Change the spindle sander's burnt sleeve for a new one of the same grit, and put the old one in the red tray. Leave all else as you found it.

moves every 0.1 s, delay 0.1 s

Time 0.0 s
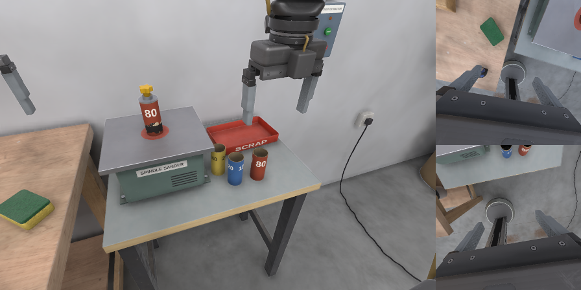C537 R528549337499600500593501538110e586483313 L403545327500600500593500538110e411483263

hold
R500498500 L500498500
R500493500e500493500 L500493500e500493500
R500486500e500486500 L500486500e499486500
R500479499e500479500 L500479499e499479500
R500474499e499476499 L500474499e503477501
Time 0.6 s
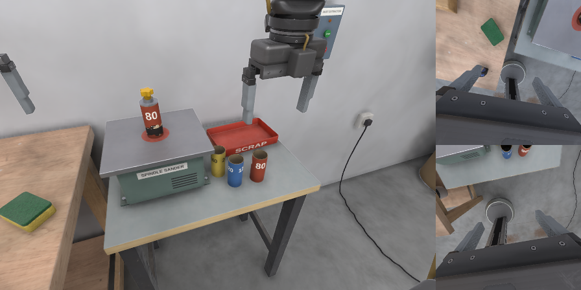C537 R528549337499600500593501538110e586484312 L403544327500600500593500538110e412484263

R500472499e499474498 L500472499e505475501
R500473500e499475498 L500473500e504476501
R500476500e500476499 L500476500e502476500
R500477500e500477500 L500477500e501477500
R500478500e500478500 L500478500e500478500
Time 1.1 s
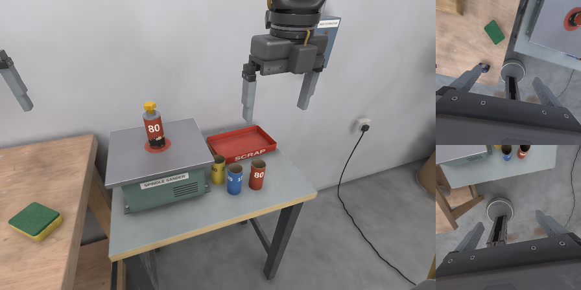C537 R528547337499600500593501538110e586483312 L403543327500600500593500538110e413483263

R500477500e500478500 L500477500e500478500
R500478500e500478500 L500478500e500478500
R500479500e500478501 L500478500e499478500
R500479500e501478501 L500478500e498478500
R500477499e500477500 L500477500e499477500
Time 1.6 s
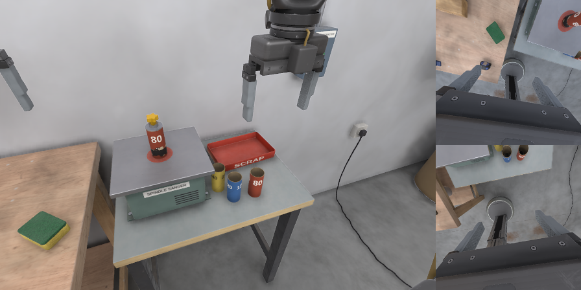C537 R528547337499600500593501538110e586484312 L404543327500600500593500538110e413483263

R500476499e500477500 L500477500e500477500
R500480499e501479501 L500480500e497478499
R500486500e502483504 L500486499e492481499
Le494489499
hold
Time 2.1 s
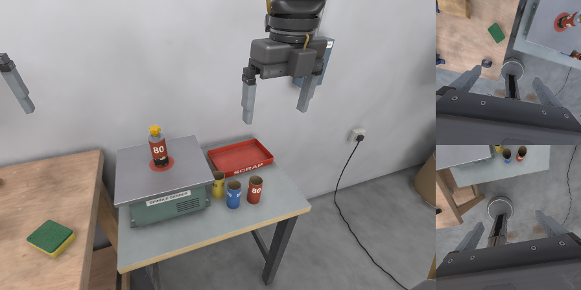C537 R528549337499600500593501538110e586484313 L403544327500600500593500538110e412484263

hold
hold
hold
hold
B500500497
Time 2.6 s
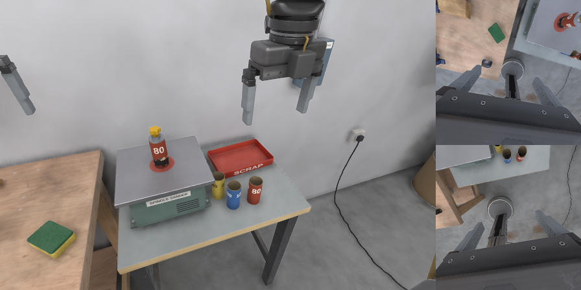C537 R528549337499600500593501538110e586483313 L403545327500600500593500538110e411483263

L500499500 B500500486
B500500470
R503500500 B500500454
L505499502 B500500442
B500500434
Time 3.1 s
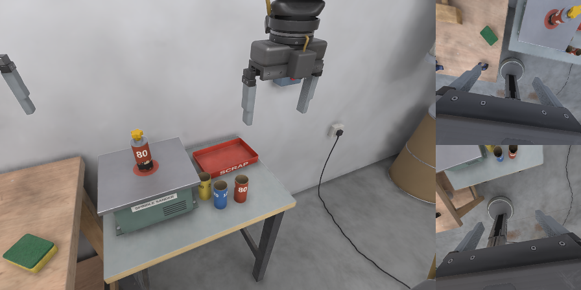C537 R528549337500600500593500538110e585483315 L404545327501600500593499538110e411483261

B500500431
R501499499 B500500432
B500500438
B500500448
B500500461
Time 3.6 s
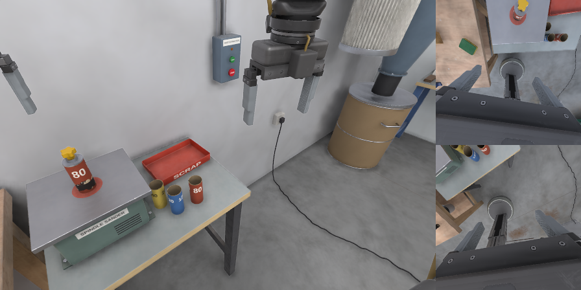C537 R528549337499600500593501538110e584483314 L404544327500600500593500538110e411483261

R498500500 L498500499 B500500477
B502500491
R496500500 L497500498 B509500499
L496501499 B521500501
B534500501
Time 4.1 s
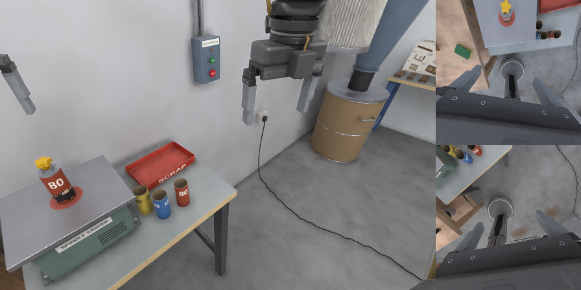C537 R528549337499600500593501538110e586484313 L403544327500600500593500538110e411483263

B546500501
B554500501
R499502507 B559500500
B560500500
B556500500
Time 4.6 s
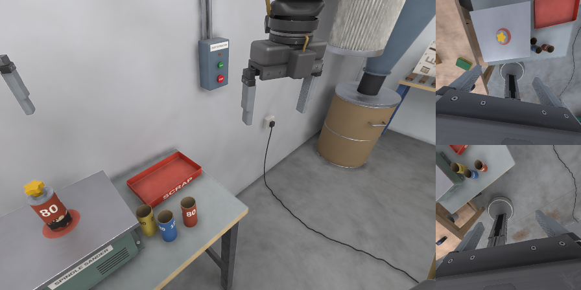C537 R528549337499600500593501538110e587483309 L403545327500600500593500538110e412483259

B551500500
B541500500
B531500500
B519500500
B506500502
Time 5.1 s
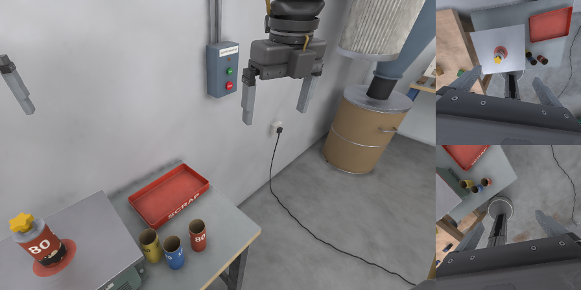C537 R528549337500600499593501538110e587483310 L403545327500600500593500538110e412483261

B500500510
B499500523
B499500536
B500500547
R495501504 L495502503 B501500558
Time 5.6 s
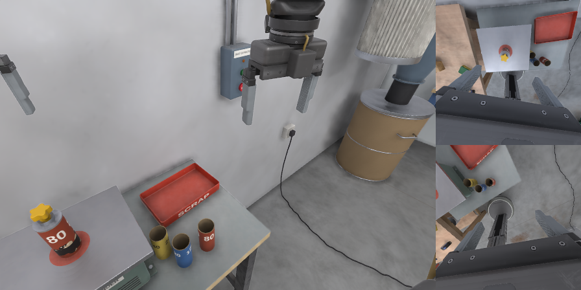C537 R528549337499600500593501538110e587483312 L403544327500600500593500538110e411483265

R496501503 L496502502 B500500566
B500500571
L500498495 B500500573
B500500575
B499500573
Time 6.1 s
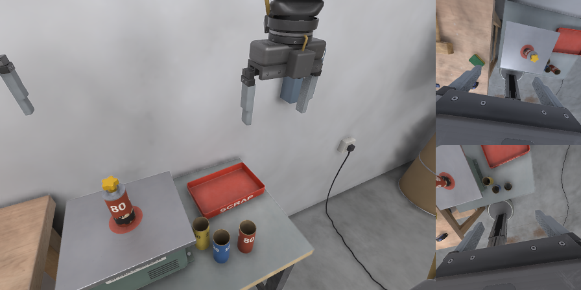C537 R528549337499600500593501538110e589483310 L403544326500600500593500538110e413483265

B500500570
B500500564
B500500554
B500500543
L502499499 B500500531
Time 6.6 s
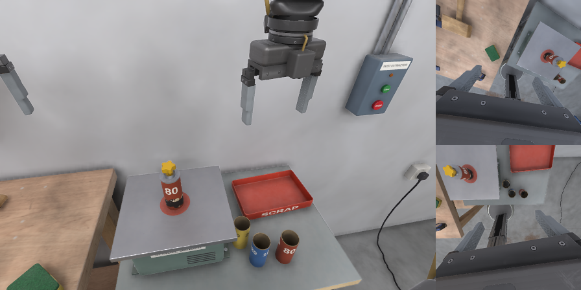C537 R528549337500600500593500538110e588483311 L403545326500600500593500538110e412483263

B500500519
R503500500 L503500501
L503500502
hold
hold
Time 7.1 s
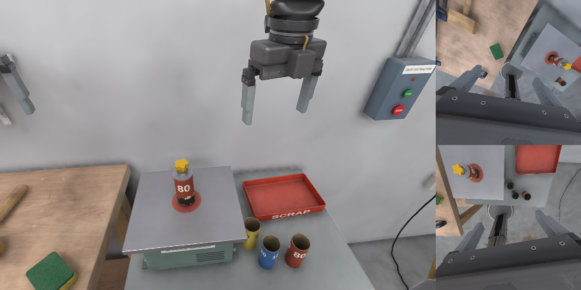C537 R528549337499600500593501538110e586483313 L403544327500600500593500538110e411483263

hold
hold
hold
R502499500
R506498501501501501500
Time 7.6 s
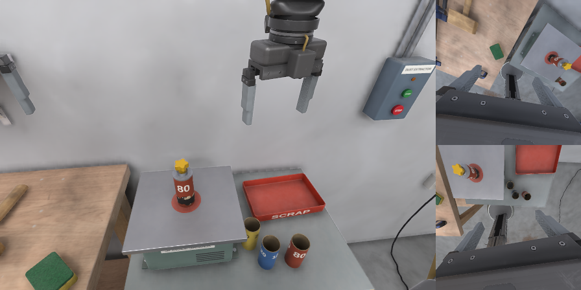C537 R528549337499600500593501538110e586483313 L403544327500600500593500538110e412483263

R510495502501502501500
R514493503502503502500e513496488
R517490502503504502500e517495483
R521488501503505503500e522496480
R525487501504506504500e526497478
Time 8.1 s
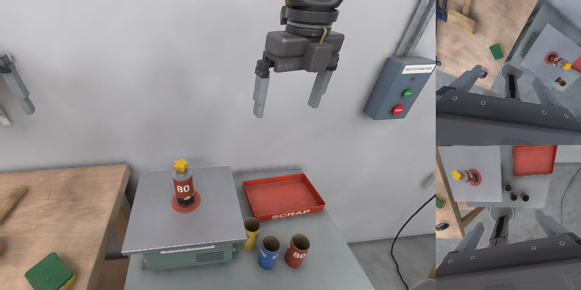C537 R534546338497600503594502533110e591482308 L403544327500600500593500538110e411483263

R530487502504506505500e530499475
R533487501504507506500e532501472
R535488499503507507500e535504469
R536489497503507508500e537507468
R536491495504506509500e539512468
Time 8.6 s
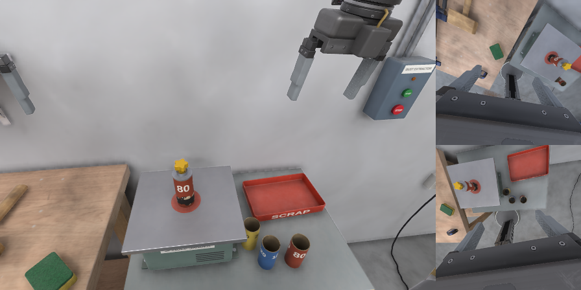C537 R549539338487599510597510523110e607482296 L403544327500600500593500538110e411483263

R536493493504506510500e541517467
R534496492503505511500e539522468
R532500491502504512500e539526469
R529503491502503513500e538531472
R524506491501501514500e535535476
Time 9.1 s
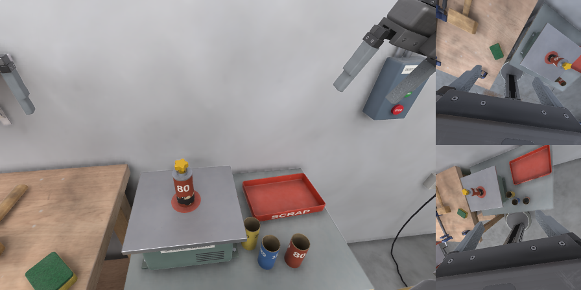C537 R566537335469594517595528515110e627492280 L403544327500600500593500538110e412483263

R518509491501499514500e532538481
R513511491501498514500e530541485
R507511492501496514500e526542490
R502512493501495514500e523544495
R497512494502493513500e519542499
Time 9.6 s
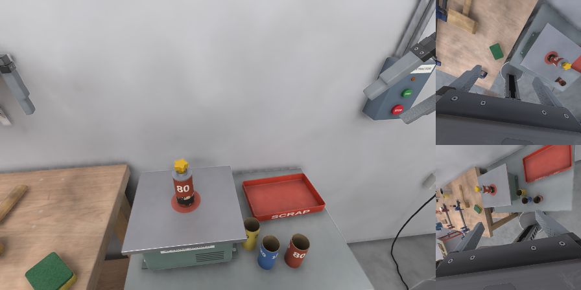C537 R573542331447583517584550519110e643511271 L403544327500600500593500538110e411483263

R493511495502492512500e515540504
R489509495502491512500e511538508
R485508495501490511500e509535510
R483506494502490509500e505531514
R483505495502490508500e502527516
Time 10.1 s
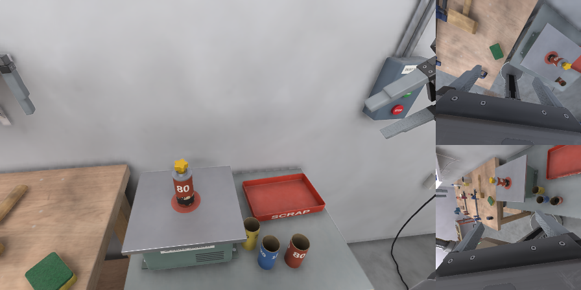C537 R569547328429569510568566532110e650531273 L403544327500600500593500538110e411483263

R483503495502490507500e501523516
R483502495502490506500e499519517
R484501495502491505500e498517517
R485500495502492504500e499513514
R487500495502493503500e497509512
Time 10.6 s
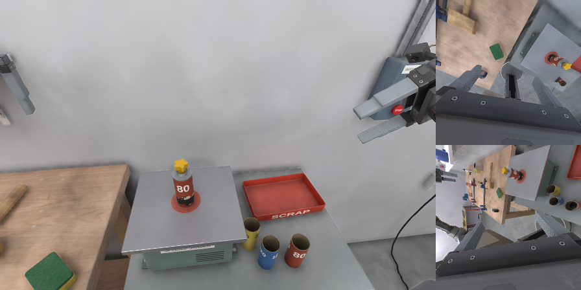C537 R561548326421561500554571545110e650543281 L403544327500600500593500538110e411483263

R489499496502494502500e499507511
R492499497501496502500e498505508
R495499498501497501500e500503505
R497500498e499502503
hold
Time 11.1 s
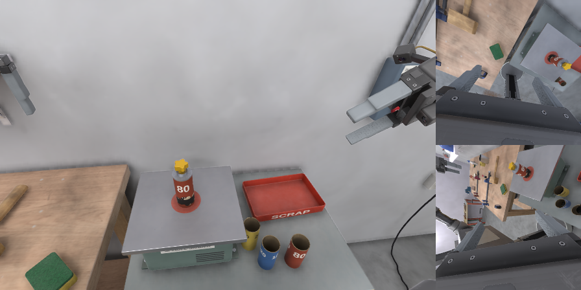C537 R556548324419558495548571551110e649546286 L403545327500600500593500538110e411483263

hold
hold
hold
R499500501500500501500
R496501503499499501500
R492501506498498502500
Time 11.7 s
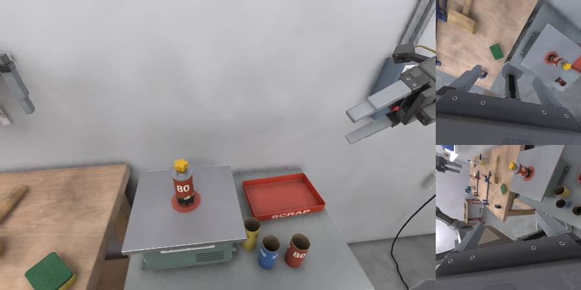C537 R556548324419558495548572551110e649546286 L403544327500600500593500538110e412483263

R488502510496497503500
R483504513495496503500
R478505515495495503500e486510532
R473506517494494503500e481508538
R468507518493493502500e476505542
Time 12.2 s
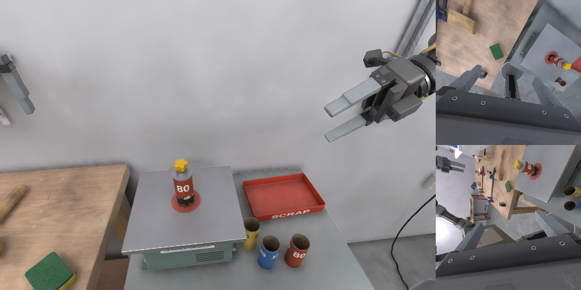C537 R550550329417554487542577548110e644549298 L403544327500600500593500538110e411483263

R462509517493492501500e472503545
R455511517493492500500e465502547
R450513516493491498500e458498549
R446515513493491495500e454491548
R443517510495491492500e447485546
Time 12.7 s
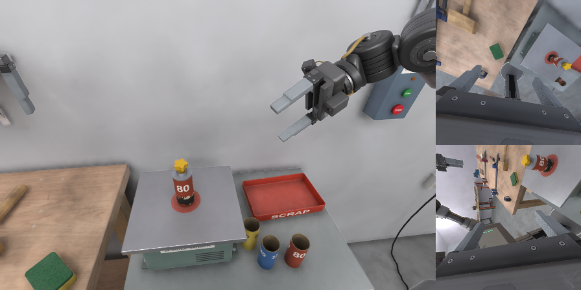C537 R527555338420550467534583543110e629551320 L403544327500600500593500538110e411483263

R441521507496492489500e442481543
R442523504498492487500e439477538
R444524502501493486500e436473531
R447526500503493484500e434469525
R452528501505495482500e432466518
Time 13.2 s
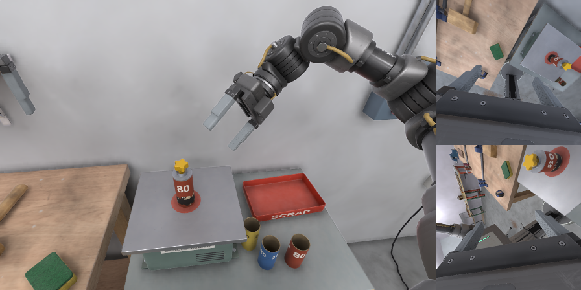C537 R499566341438563454545577546110e600541340 L403545327500600500593500538110e411483263

R458528502508496480500e433461510
R465527505511497480500e435462503
R472524507513498481500e437463497
R478521511514498482500e441465491
R483517514515499482500e444467487
